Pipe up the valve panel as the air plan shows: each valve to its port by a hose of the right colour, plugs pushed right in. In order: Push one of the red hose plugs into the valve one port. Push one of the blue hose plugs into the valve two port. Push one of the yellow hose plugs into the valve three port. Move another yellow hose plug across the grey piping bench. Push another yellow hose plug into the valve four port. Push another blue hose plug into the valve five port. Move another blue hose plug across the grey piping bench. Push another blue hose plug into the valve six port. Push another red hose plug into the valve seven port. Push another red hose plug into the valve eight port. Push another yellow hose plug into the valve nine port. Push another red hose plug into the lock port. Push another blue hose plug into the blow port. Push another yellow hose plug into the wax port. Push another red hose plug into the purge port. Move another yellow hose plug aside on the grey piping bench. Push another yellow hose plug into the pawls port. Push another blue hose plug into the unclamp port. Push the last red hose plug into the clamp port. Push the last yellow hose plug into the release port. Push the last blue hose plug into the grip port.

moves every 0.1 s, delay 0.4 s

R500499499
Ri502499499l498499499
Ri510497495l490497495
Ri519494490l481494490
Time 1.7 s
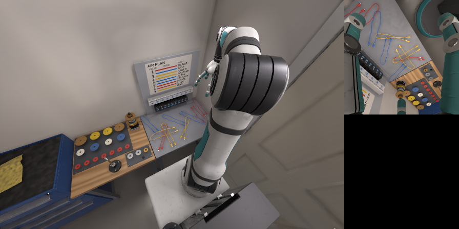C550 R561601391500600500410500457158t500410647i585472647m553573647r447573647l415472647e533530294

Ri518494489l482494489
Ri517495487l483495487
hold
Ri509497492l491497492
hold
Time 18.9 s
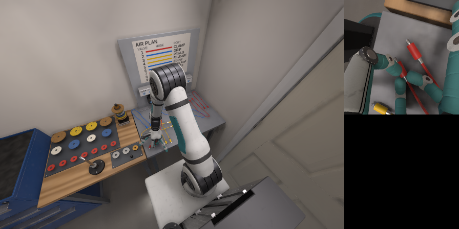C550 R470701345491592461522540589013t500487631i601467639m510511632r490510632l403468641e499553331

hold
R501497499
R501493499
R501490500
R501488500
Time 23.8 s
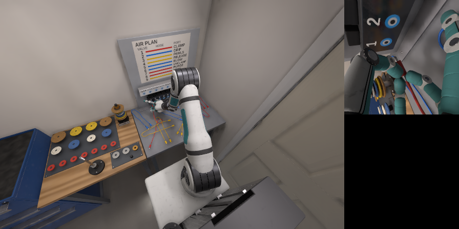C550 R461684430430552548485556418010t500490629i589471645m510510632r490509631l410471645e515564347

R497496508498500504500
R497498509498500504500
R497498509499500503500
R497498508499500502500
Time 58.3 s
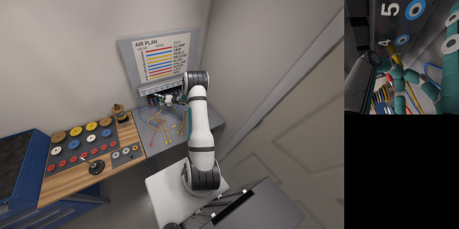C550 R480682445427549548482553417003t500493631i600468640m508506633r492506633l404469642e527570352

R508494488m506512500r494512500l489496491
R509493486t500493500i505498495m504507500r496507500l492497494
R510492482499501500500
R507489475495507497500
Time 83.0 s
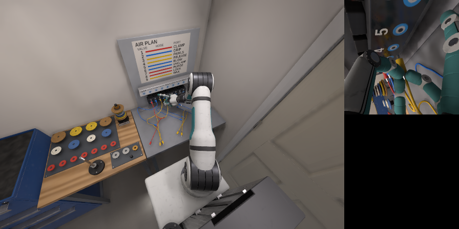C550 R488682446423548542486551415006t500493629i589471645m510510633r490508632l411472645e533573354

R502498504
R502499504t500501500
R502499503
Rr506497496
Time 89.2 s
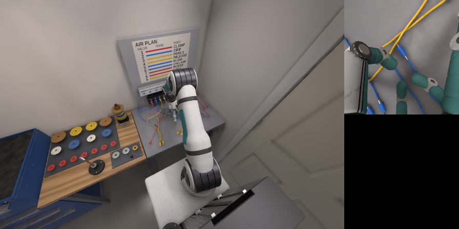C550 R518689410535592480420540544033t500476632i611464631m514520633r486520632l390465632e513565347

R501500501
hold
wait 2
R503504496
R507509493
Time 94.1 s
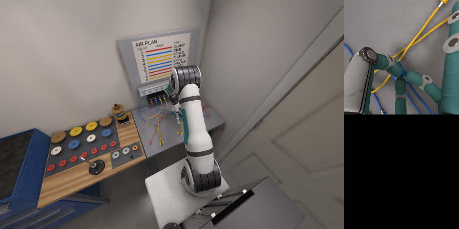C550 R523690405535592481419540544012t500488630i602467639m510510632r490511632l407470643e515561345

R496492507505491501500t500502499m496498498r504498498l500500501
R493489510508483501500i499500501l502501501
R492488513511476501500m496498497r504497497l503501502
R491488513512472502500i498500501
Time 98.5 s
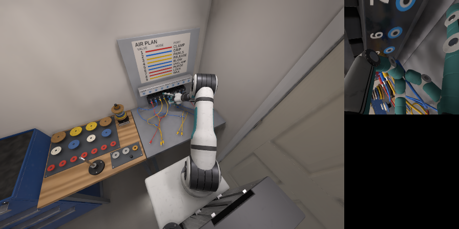C550 R499683451426552543485550415007t500492629i596468642m510509632r490509632l411471645e537576355

R500496502
R500495502t500501500r505497497
R500495502
Rm494498497
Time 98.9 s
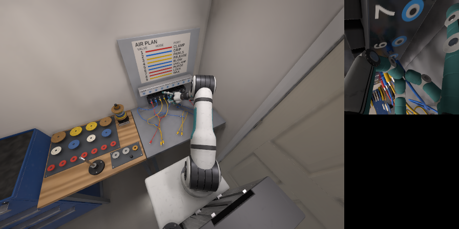C550 R498683454426552543485550414007t500492629i596468642m510508632r490510632l411471645e537578356

hold
R499498501m494497497
hold
Rt500501500m494496496r506496496
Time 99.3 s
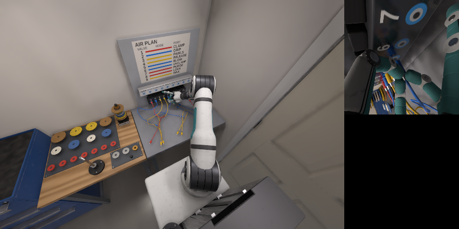C550 R498682455426552543485550415007t500492629i596468642m510508632r490510632l411471645e537577356

Rt500503498m493495494r507494494
R499498501m492495494
R498498503t500503498
R497498505
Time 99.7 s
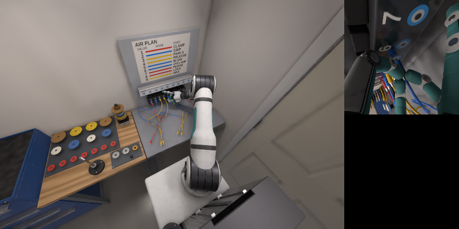C550 R498682455426552543485550415007t500493629i596468642m510508632r490510632l411471645e537577356

R496498506
R496498507m492495495
R496498508
R497497507r508494495
R497497507
Rl500501500
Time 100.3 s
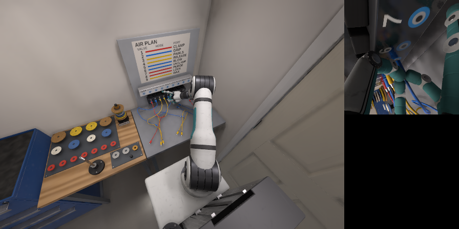C550 R497682457426552543485550414004t500496627i596468642m510508632r490509632l411471645e536579357

hold
hold
R497497507
hold
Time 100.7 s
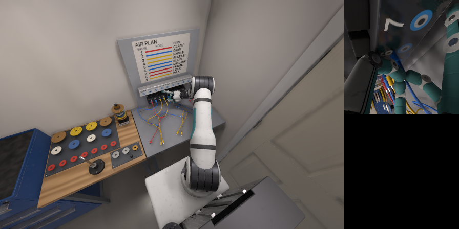C550 R497682457426552542486549414005t500496627i596468642m510509632r490510632l411471645e536579358

R497497507501500500500
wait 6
R498498504t500499501m493494495r508494495
R500498500t500498502m494495496r507495496
R501498498m494496497r506496497
R502498497t500498502
R503497495t500498502m495498497
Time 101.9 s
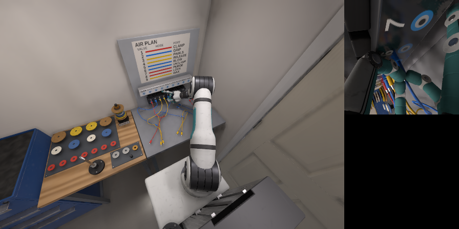C550 R497682457426552542486550414005t500496627i596468642m510509632r490510632l411471645e536579358

R504497493t500498502m495498497
R504498492r505498497l499499499
R503499493i501500499m495499498r505499498l497499499
R502499496t500500501i502500499l496498498
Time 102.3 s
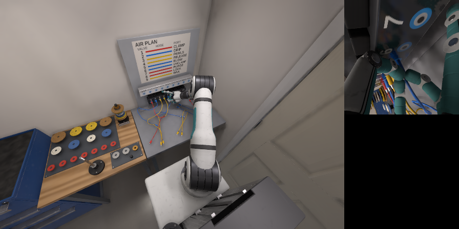C550 R498682456426552543486550415005t500494628i596468642m509508633r490508633l411471645e537578356

R502499497l496499498
Ri501500499m496499498l497499498
Ri503499498
Rl498499499
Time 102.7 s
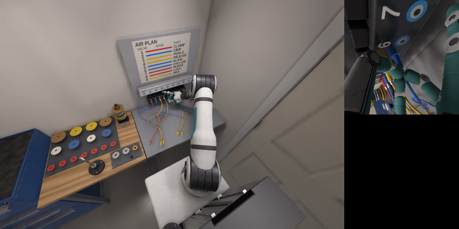C550 R498682454426552543486550415003t500492630i597468642m508507633r492507633l408470644e537576355

R502498495t500496501i506498496m498503499r501503499l494498497
R504497493t500489502i507498495m503509500r497509500l489496493
R506496491t500485502i509497492m506513500r495512500l488496491
R507495489t500488501r494510501l489496491
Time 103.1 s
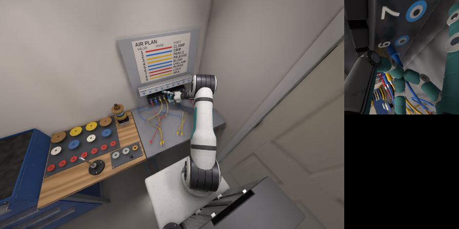C550 R499682453426552543486550415003t500493631i601467639m508507633r492507633l405469642e537576355

R510494485i507498494l492497493
R514492482500499499500
R521493483502494491500i506498494
R526497486504489482500i503499497
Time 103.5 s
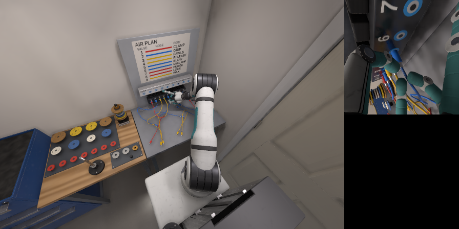C550 R500680451426552543486550415023t500480633i606466635m512516632r489515632l394465635e538575355

R526504495506484475500
R525508503507481471500i503499497
R524508505508479470500
R525507504508479471500i502499498
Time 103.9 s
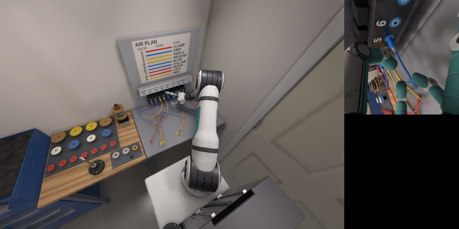C550 R509678443430560539500554416032t500476633i611464631m514520633r486519633l388463630e541567349

R526508502507481473500
R525509501505484476500
R517510500503490485500
R507511500501496493500
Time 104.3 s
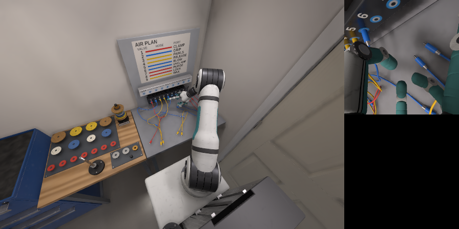C550 R520683444449581529543553427032t500476633i612464630m514520633r486519633l388463629e540566349

R502508499
hold
hold
hold
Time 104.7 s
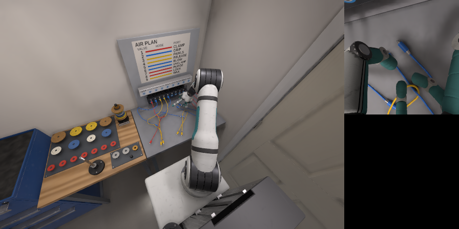C550 R530688445469592525570540441032t500476633i613463629m514520633r486519633l388463629e538567350

R502502493499500500500
R503506489498500501500
R500511494498500501500
R495515502498498500500
R490513512500496500500
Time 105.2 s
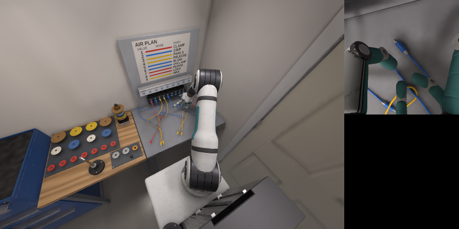C550 R530689444469592525570540441032t500476633i613463629m514520633r486519633l388463629e538567350

R488509519503496500500
R489506518503497500500
R491505514502498500500
R495506509
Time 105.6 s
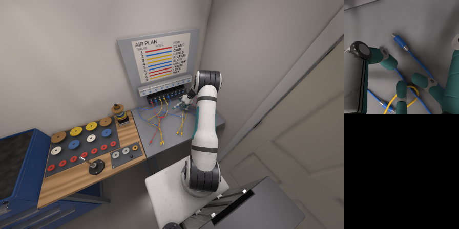C550 R529695443468592522571538441032t500476633i613463629m514520633r486519633l388463629e538572353

R497507505
R498505503501500500500
R499503501
R500501500
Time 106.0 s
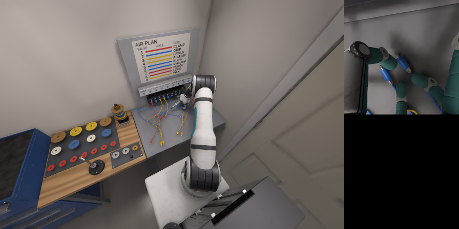C550 R525698451467592523574540446032t500476633i613463629m514520633r486519633l388463629e537578356

hold
hold
Rt500502500m499499500r502499500
Rt500505500m497496500r504496500
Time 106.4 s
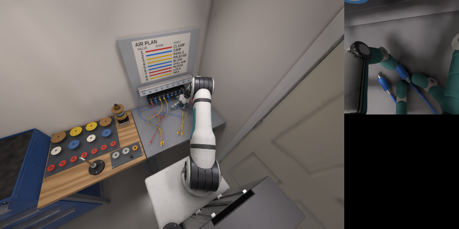C550 R524701453467592524574540446032t500476633i613463629m514519633r486519633l388463629e536581358

Rt500508500m495493500r506493500
Rt500510500m494491500r506491500
Rt500502499i499500500m499499499r501498499l500501500
Rt500501498i497501503m499499498r502499497l504502504
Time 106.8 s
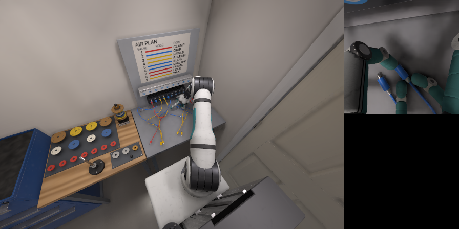C550 R524701453468592524574540446030t500477633i613463629m514519632r486519633l388463629e536581358

Ri494502505m499500497l506502505
Rt500503498i494502505m497497498r503497498l506502505
Rt500503499i495502504l506502505
Ri494502505l506502505
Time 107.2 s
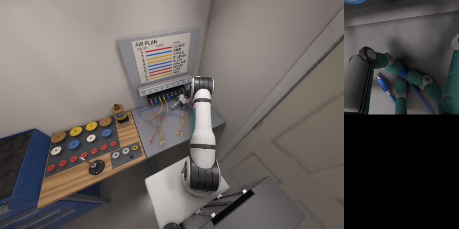C550 R524701453467592524574540446016t500485632i611464631m511513633r490512633l388464630e536581358

R500499499i494502504l506502504
R500500499i496501503l506502504
Rl506502504
Ri498501501l506502504
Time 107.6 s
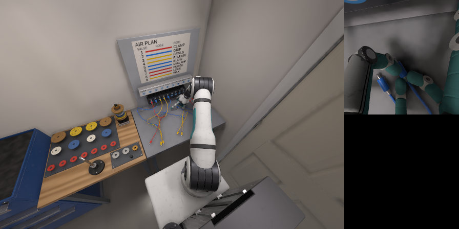C550 R524701453467592524574540446013t500487630i605466636m511511632r490511632l395466636e536581358

Ri499500500
R500496499
R500492498i498501501l501500500
R501489496i496501502
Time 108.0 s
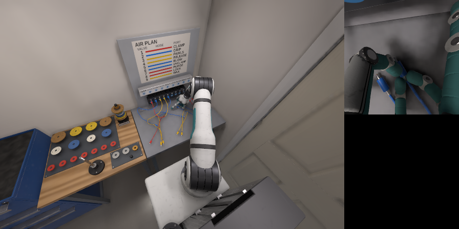C550 R524701453467591524574540446012t500488630i600467640m511511632r490510632l402468641e536581358

R502488494l501500500
R504485490i496501502
R506482486
R508481484
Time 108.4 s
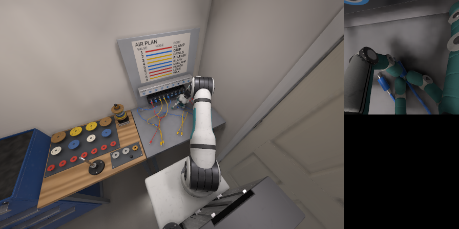C550 R524699452467591524574540446012t500488630i598468641m511511632r490510632l406470643e536579357

R508483484
R504489490
hold
hold
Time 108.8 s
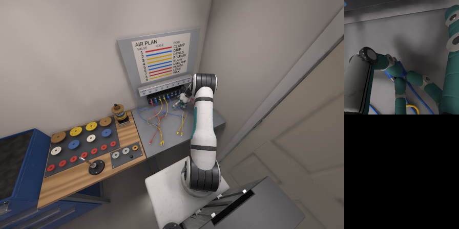C550 R525694449467591524574540446012t500488630i594469643m511511632r490510632l407470643e537573354

hold
R502496494500498499500
R505494487500494498500
R509491478500488496500
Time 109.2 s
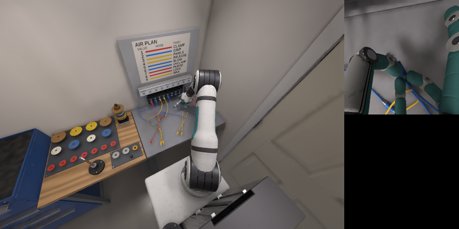C550 R527689445467591524574540446012t500488630i593469643m511511632r490510632l407470643e538568351

R511490472501482494500
R512490470501477493500
R513491469501472492500
R512492470501469492500
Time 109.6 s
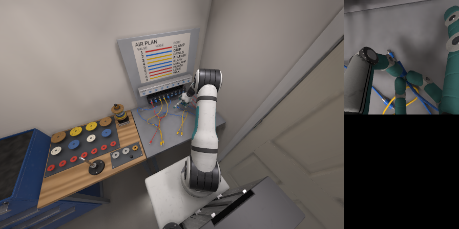C550 R529688441468592521578539451012t500488630i593469643m511511632r490510632l407470643e538565348

R511494472501468493500
R510497473500468493500
R510498474500468493500
R510500475499467495500
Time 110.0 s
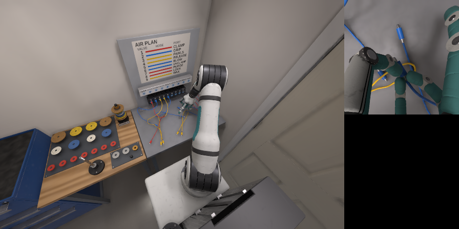C550 R534684427472595512594529486012t500488630i593469643m511511632r490510632l407470643e539558342

R510501476498467496500
R509503475497467496500
R509504475497467497500
R510505475496467498500
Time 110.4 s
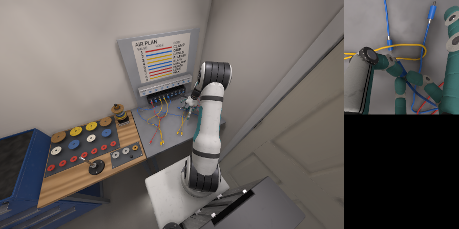C550 R539683416479598501592520534012t500488630i593469643m511511632r490510632l407470643e539555339

R510507475494468498500
R509509474493468499500
R510511474492469500500
R510512474491472501500
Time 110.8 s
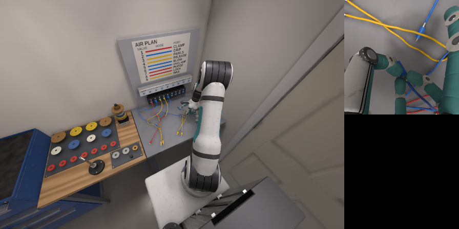C550 R543685404487598487564518575012t500488630i593469643m511511632r490510632l407470643e539554339

R509514475491476502500
R508515479492481502500
R506515484494486502500
R504514491496492501500
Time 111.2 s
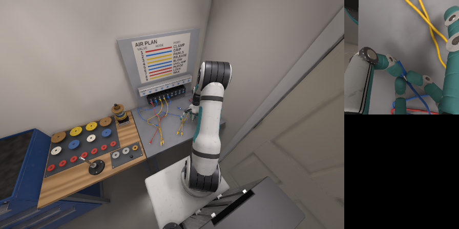C550 R547690393497596473522527594012t500488630i593469643m510511632r490510632l407470643e538556341

R502513495497496500500
R500510498498498500500
R500506499
hold
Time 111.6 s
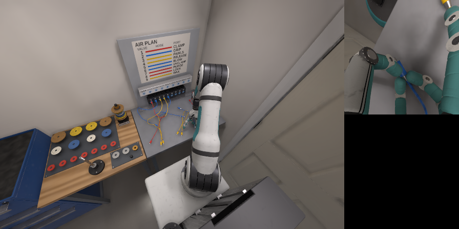C550 R550696384502593462496538593012t500488630i593469643m510511632r490510632l407470643e539560345

hold
hold
Rt500499501i502500499m498500499r502500499l498499499
Rt500495502i509497494m500504500r500504500l490497494
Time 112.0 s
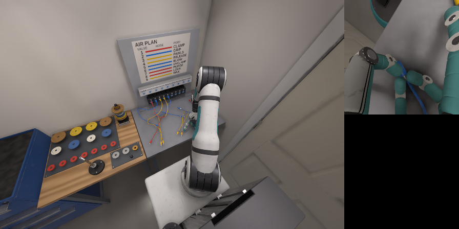C550 R551700384503592460493540591012t500488630i593469643m510511632r490510632l407470643e539563346

Rt500490503i513496492m503507501r497508501l487496492
Rt500489502i513496491m504508501r496509501l487496491
Ri511497492l488496491
Rt500497500i508498493
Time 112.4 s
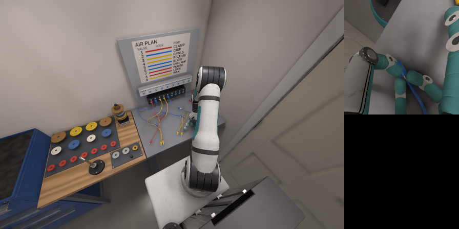C550 R551700384503592460493540591014t500486631i596469641m511512632r490511632l404469642e539563347

Rr499501500
hold
Ri503499497
hold
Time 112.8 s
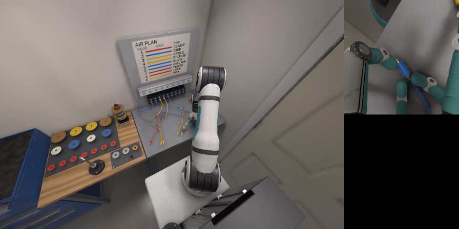C550 R551700384503592460493540591032t500476633i612464630m514519633r486520633l388464630e539563347

hold
R500497499
R500493499
R500488499i502499498
R500485499
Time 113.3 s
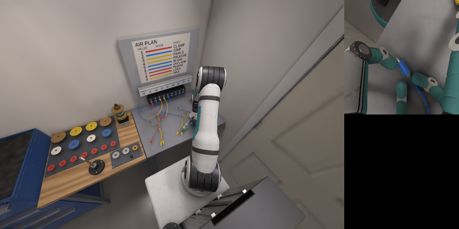C550 R551700384503592460493540591033t500476633i611464631m515520633r486520633l388464630e539563347

R500483499
R500486499i500500499
R500493499
R500498499
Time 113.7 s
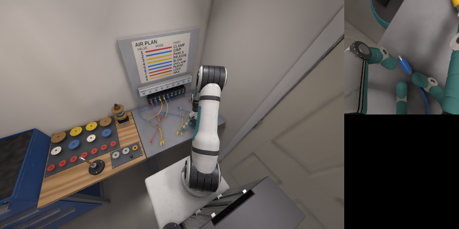C550 R551698384503592460493540591033t500476633i612464630m515520633r486520633l388464630e539561345

Ri502499498
Ri502499498
hold
Ri504499496
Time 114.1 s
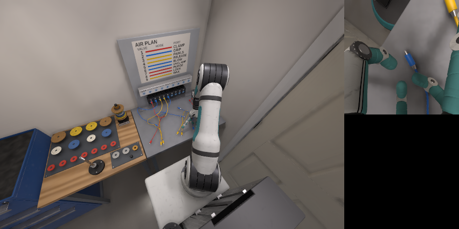C550 R551692384503592460493540591033t500476633i610464632m515520633r486520633l388464630e539558343

Ri504499496
hold
hold
Ri502499497
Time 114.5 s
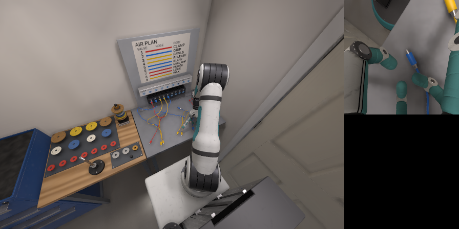C550 R551692384503592460493540591033t500476633i609464632m515520633r486520633l388464630e539558343

hold
hold
Ri502499498
hold
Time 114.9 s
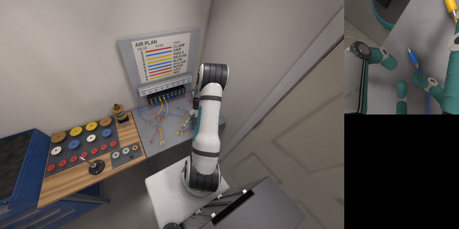C550 R551692384503592460493540591033t500476633i610464632m515520633r486520633l388464630e539558343

Ri505499496
Ri503499498
Ri504499496
hold
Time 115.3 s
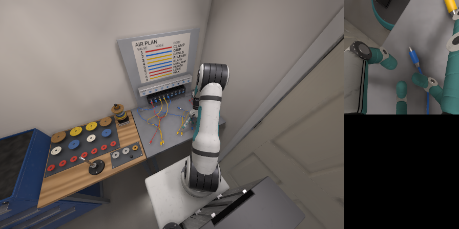C550 R551692384503592460493540591033t500476633i608465634m515520633r486520633l388464630e539558343

R500494499i503499497
R500488500i503499497
R496483507503505500500i504499496
R491482517506512499500i503499497
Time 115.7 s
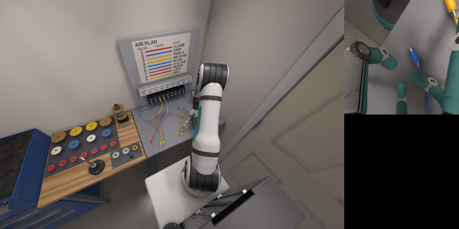C550 R551692384503592460493540591033t500476633i610464632m515520633r486520633l388464630e539558343

R487488525508522498500
R486496529509531498500
R487500528509536499500
R488501526508539500500
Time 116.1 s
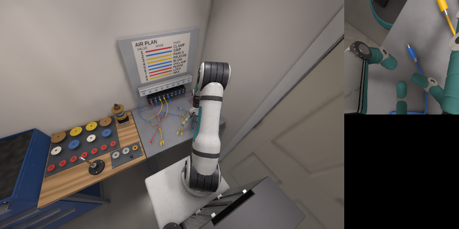C550 R549686388500593464502536593033t500476633i611464631m515520633r486520633l388464630e538555340

R488500524506540501500
R489500523504540503500
R490500522503540504500
R490499522502540504500
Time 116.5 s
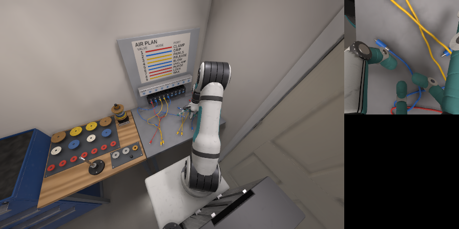C550 R543686400490597477544525586033t500476633i612464630m515520633r486520633l388464630e538555340

R489499522501540505500
R488499523501539506500
R488498525500538507500
R487498527499538507500
